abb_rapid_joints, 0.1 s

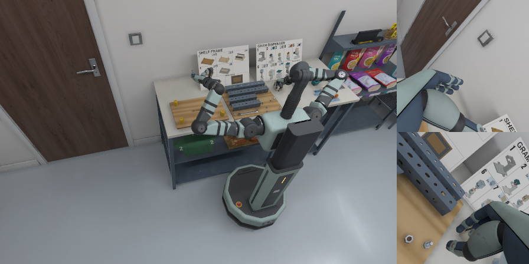R joints 144 51 58 131 69 4 -14, 448 -216 931, 0 1 -100, 100 0 0, 9, tips 12 24 105, 13 54 105, 5 36 62, -8 34 56. L joints 159 83 79 125 85 21 61, 463 396 1181, 92 -38 -5, -34 -88 34, 81, tips 13 10 103, 18 -89 104, 3 -89 105, -11 -90 102. Torso joints 599. Base. Camera -708 783 2081, 60 -21 -77, -28 -96 4
T_ROB_R: MoveAbsJ [144.4,51.1,57.8,130.9,68.5,3.7,-13.7], vmax, fine, tool0;
T_ROB_R: g_MoveTo 8.5;
T_ROB_R: Set_thumb [12.3,24.3,104.8];
T_ROB_R: Set_index [12.6,54.3,105.3];
T_ROB_R: Set_middle [5.5,36.4,62.4];
T_ROB_R: Set_ring [-8.1,33.8,55.7];
T_ROB_L: MoveAbsJ [158.6,82.5,79.3,124.7,84.7,20.7,60.9], vmax, fine, tool0;
T_ROB_L: g_MoveTo 80.6;
T_ROB_L: Set_thumb [12.6,10.3,103.3];
T_ROB_L: Set_index [17.7,-89.0,104.3];
T_ROB_L: Set_middle [3.4,-89.5,105.3];
T_ROB_L: Set_ring [-10.6,-90.1,102.1];
Set_torso [599.1];
Set_base [0.0,0.0,0.0];

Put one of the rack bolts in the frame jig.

T_ROB_R: MoveAbsJ [140.5,51.6,55.4,132.7,65.8,10.0,-13.2], vmax, fine, tool0;
T_ROB_R: g_MoveTo 8.8;
T_ROB_R: Set_thumb [12.3,24.1,104.9];
T_ROB_R: Set_index [12.3,54.7,105.4];
T_ROB_R: Set_middle [5.3,36.3,62.7];
T_ROB_R: Set_ring [-7.9,33.7,55.9];
